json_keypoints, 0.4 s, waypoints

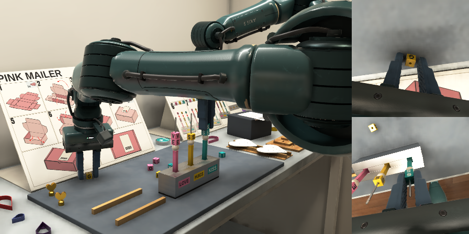R 420 -46 151, 0 0 -100, -2 -100 0, 13. L 638 141 26, 16 -7 -98, 43 90 0, 25. Base. Camera -101 686 370, 63 -75 -22, -76 -65 1
{"right": {"points": [420.3, -45.1, 270.5, 420.4, -28.9, 150.5, 419.8, -62.4, 150.6]}, "left": {"points": [618.5, 150.2, 143.7, 647.3, 161.5, 25.7, 628.0, 120.9, 25.6]}, "base": [0.0, 0.0, 0.000]}

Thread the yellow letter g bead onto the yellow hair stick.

{"right": {"points": [420.2, -45.0, 270.8, 420.5, -22.9, 150.7, 419.6, -68.4, 150.9]}, "left": {"points": [618.5, 150.4, 143.7, 644.3, 155.1, 25.6, 631.4, 128.0, 25.5]}, "base": [-0.2, -0.1, 0.000]}
